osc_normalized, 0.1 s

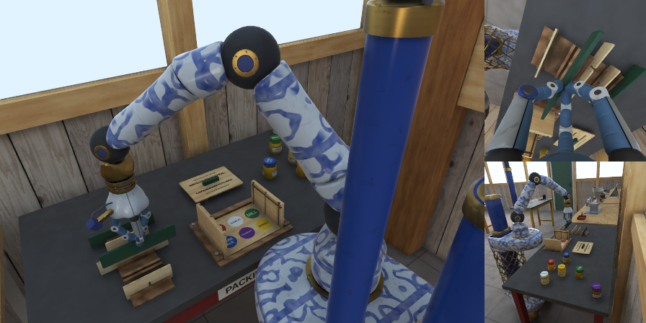R 390 342 118, 0 0 -100, 100 1 0, 2, tips 0 -12 146, 6 5 144, -5 5 144. Base. Camera -234 419 660, 73 -44 -52, -54 -84 -5

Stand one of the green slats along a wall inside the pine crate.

[-0.028, -0.128, 0.052, -0.001, 0.007, 0.001, 1.00, 0.000, 0.000, 0.000, 0.000, 0.000, 0.000, 0.000, 0.000, 0.000, 0.000, 0.000, 0.000]
